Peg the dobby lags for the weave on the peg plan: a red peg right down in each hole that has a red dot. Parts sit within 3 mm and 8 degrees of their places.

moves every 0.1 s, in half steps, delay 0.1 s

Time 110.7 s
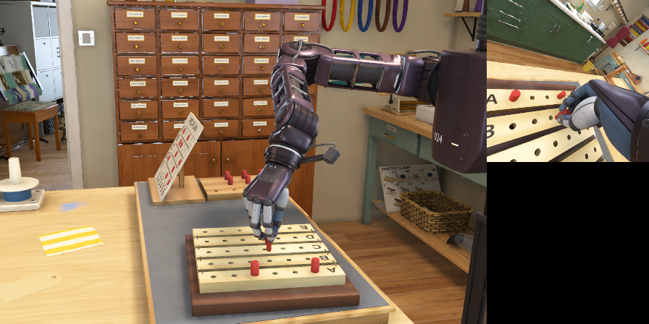C516 R513592453500600500441500419005t514531605i520548605m505550605r492536547l482535543e531527536

R502502496500500500500
R502500499
hold
hold
hold
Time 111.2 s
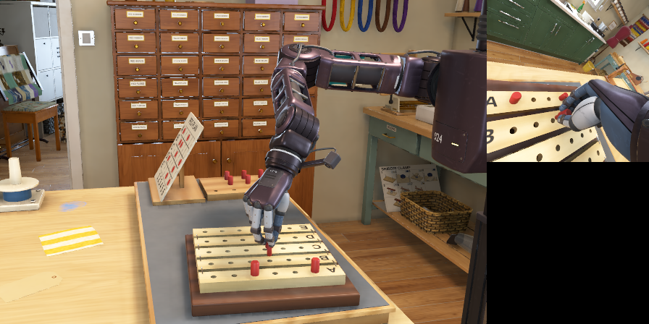C516 R513593452500600500441500419005t513531604i520548605m505550605r492536547l482535543e531527535

R503498501
R504500502
hold
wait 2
R503506501
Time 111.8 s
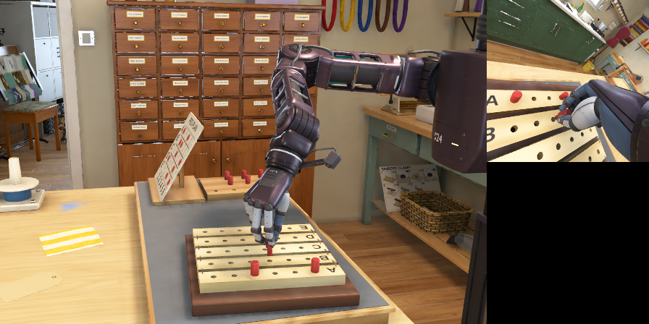C516 R513593453500600500441500419005t513531604i520548605m505550605r492536547l482535543e531528536

R503514501
R504518499
R503516498
R503516498
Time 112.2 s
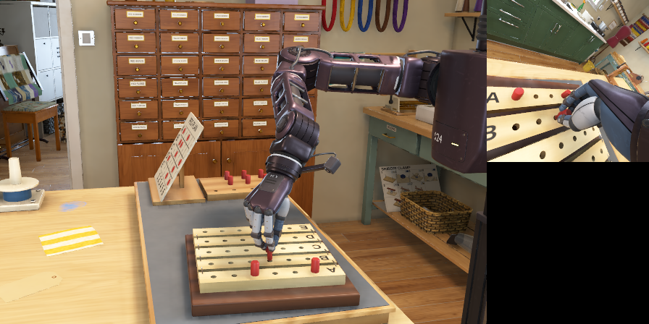C516 R514596453500600500441500420005t513531604i520548605m505550605r492536547l482535543e531530536

R502514499
hold
hold
hold
